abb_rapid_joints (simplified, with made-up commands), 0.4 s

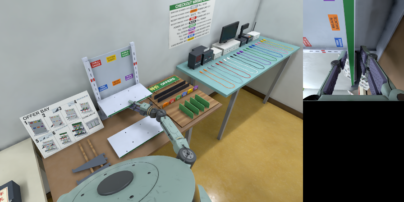R joints 45 72 -85 66 -12 38 -7, 971 80 143, 53 84 3, 2 3 -100, 32. Torso joints 615. Base. Camera 43 -61 983, 75 -1 -66, -5 -100 -5
MoveAbsJ [45.4,71.8,-84.8,65.9,-11.9,37.8,-7.5], v10, fine, tool0;
g_MoveTo 32.0;
Set_torso [615.3];
Set_base [0.0,0.0,0.0];

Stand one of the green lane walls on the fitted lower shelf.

MoveAbsJ [62.4,80.7,-91.8,83.6,-18.5,40.3,-3.4], v300, fine, tool0;
g_MoveTo 24.0;
